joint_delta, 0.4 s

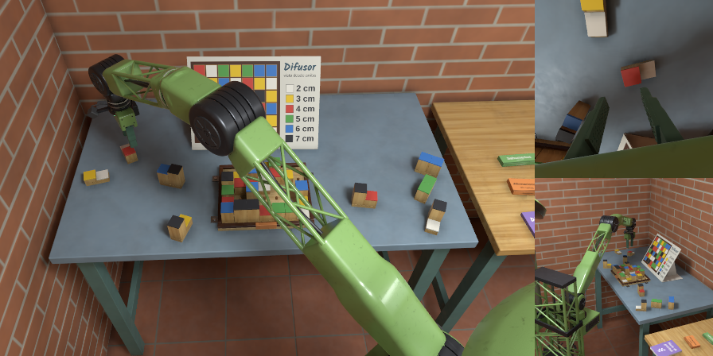R joints -10 53 55 0 71 -72, 1079 176 97, 0 0 -100, 99 -15 0, 51. Torso joints 541. Base. Camera 21 493 1074, 51 -42 -75, -63 -78 1

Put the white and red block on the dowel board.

R500500500500499500500 B517523492
